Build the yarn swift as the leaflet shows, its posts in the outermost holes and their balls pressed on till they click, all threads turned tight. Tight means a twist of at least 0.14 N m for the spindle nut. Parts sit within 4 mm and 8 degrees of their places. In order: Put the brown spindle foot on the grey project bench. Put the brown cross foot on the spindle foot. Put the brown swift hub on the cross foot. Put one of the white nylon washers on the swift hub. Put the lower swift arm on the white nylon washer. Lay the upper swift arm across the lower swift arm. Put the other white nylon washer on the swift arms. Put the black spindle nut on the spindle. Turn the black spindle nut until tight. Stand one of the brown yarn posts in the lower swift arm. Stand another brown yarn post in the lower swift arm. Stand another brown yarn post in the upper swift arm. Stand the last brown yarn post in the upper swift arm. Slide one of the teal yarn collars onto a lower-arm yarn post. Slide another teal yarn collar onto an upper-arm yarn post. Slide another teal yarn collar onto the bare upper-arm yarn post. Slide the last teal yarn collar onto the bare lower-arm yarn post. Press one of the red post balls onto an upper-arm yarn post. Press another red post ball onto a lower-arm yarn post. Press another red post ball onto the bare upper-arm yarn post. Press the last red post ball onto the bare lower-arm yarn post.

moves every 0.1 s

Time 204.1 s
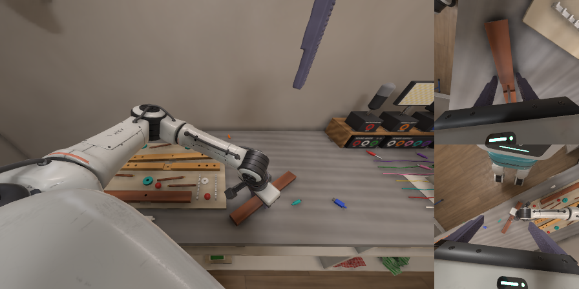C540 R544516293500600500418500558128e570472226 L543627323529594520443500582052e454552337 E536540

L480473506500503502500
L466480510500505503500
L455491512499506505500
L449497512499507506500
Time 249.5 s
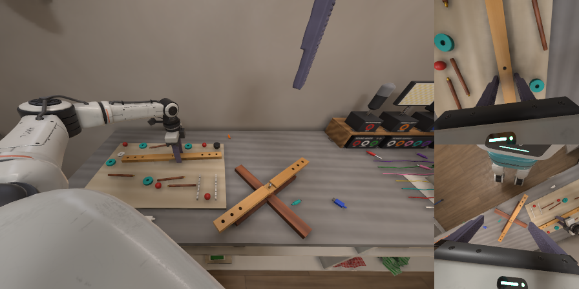C540 R544516293500600500418500558128e570472226 L455629378500600500495500600045e406543324 E536540

L500500500500500500460
L500500500500500500467
hold
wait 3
L500488500
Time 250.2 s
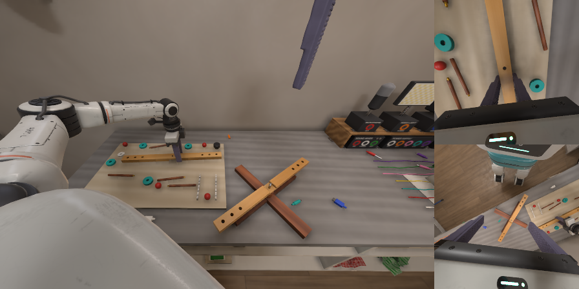C540 R544516293500600500418500558128e570472226 L455628378500600500495500600033e406543324 E536540

L503477498500501500500
L517473491500505500500
L532474482500509501500
L539475478500511501500
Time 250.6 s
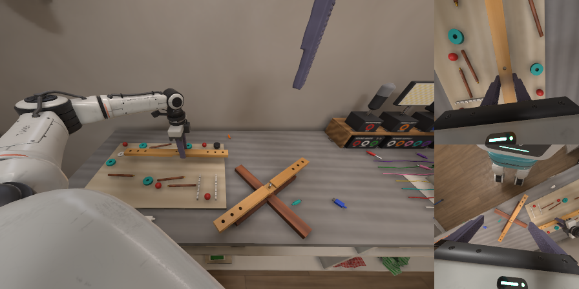C540 R544516293500600500418500558128e570472226 L464617373499600500504500600033e406541325 E536540

L541478477499512500500
L542480477499512499500e518494511
L542481476499512500500e521492513
L542483475500513500500
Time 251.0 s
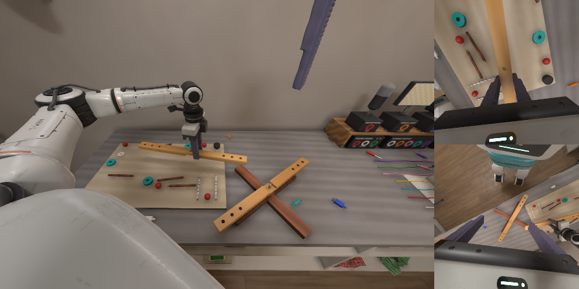C540 R544516293500600500418500558128e570472226 L481609364500600500520500598033e414539330 E536540

L543485475500513500500
L544486475500513500500
L544488475500513500500
L544491475499513499500e536495510
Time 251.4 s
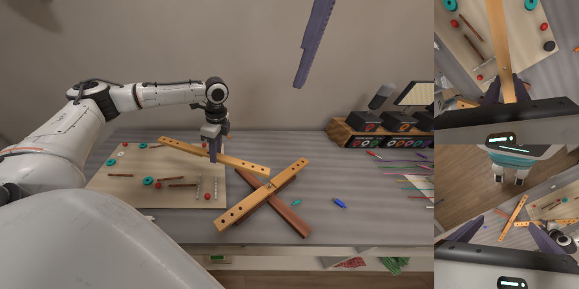C540 R544516293500600500418500558128e570472226 L502603351499600500542500591033e427537335 E536540

L545492475499513499500e536493508
L545494475500513500500
L545496475500513500500
L545498475500513499500
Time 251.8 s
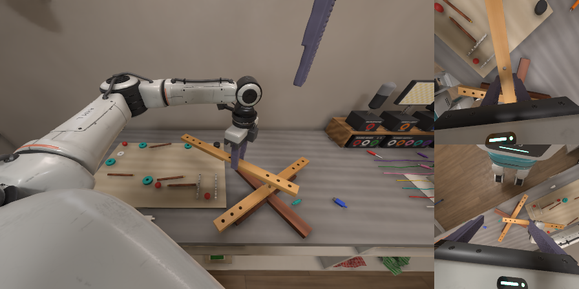C540 R544515293500600500418500558128e569472226 L522600340499600499559501581033e445535338 E536540

L545501474500513499500
L545504475500513499500
L545506475500513500500e546499493
L543507476500512500500
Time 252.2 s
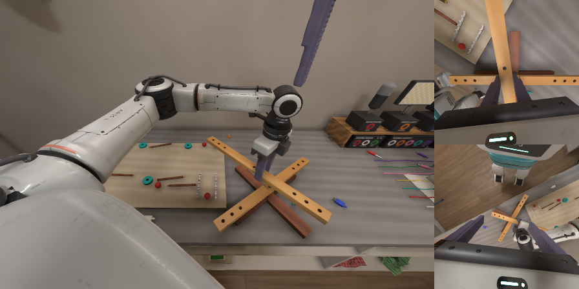C540 R544515293500600500418500558128e569472226 L540602330499600499573501569033e465535336 E536540

L539507478501511499500
L530507482501509499500
L521505488500507499500
L511504494
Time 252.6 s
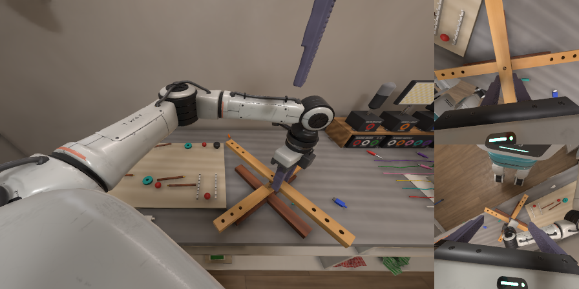C540 R544515293500600500418500558128e569472226 L554605322500600499582501557033e479537332 E536540

L504504498
L500504499
L500503499
L500502500
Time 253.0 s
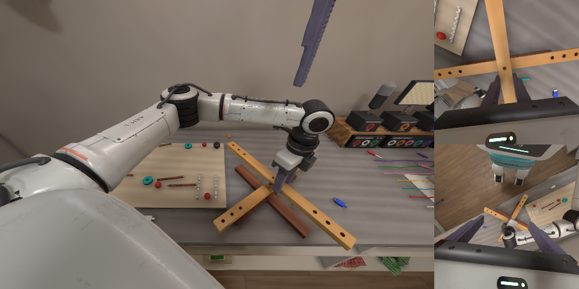C540 R544515293500600500418500558128e569472226 L555607322500600499582500557033e480538332 E536540

hold
hold
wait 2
L499504499501500501500
L499509499
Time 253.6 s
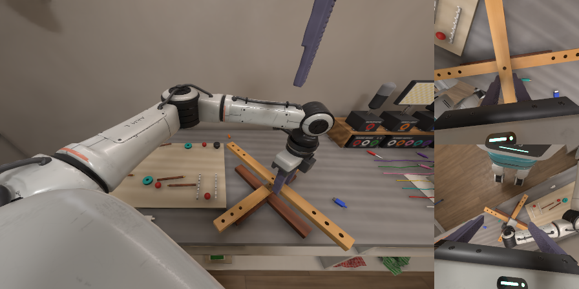C540 R544515293500600500418500558128e569472226 L554608322499600500582501557033e480538332 E536540

L500511499501500500500
L500510500
L500510500
L500510500
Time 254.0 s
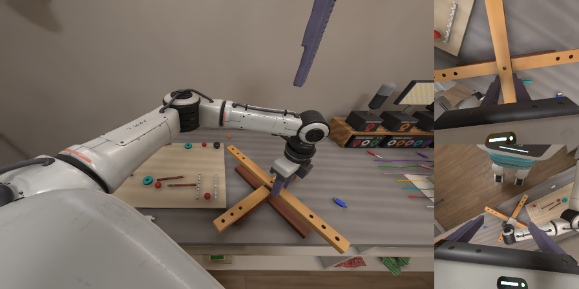C540 R544515293500600500418500558128e569472226 L555613321500600500582500557033e481541332 E536540

L500510500
L500510500
L500510500
L500508500
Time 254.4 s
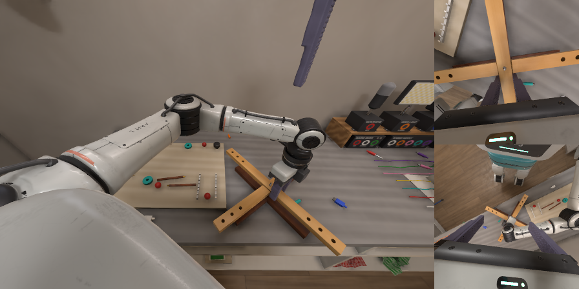C540 R544515293500600500418500558128e569472226 L555618321500600500582500557033e481544331 E536540

L500504500e499498500
hold
hold
hold
L500501500500500500512
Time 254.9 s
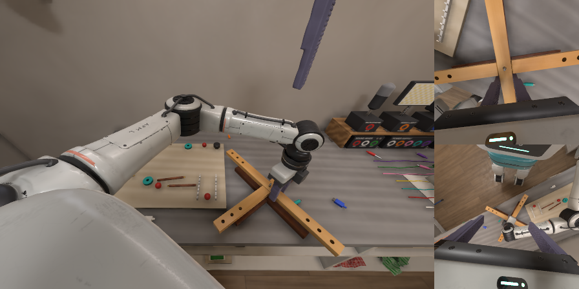C540 R544516293500600500418500558128e570472226 L555619322500600501582500557033e481544331 E536540

hold
hold
hold
hold
hold
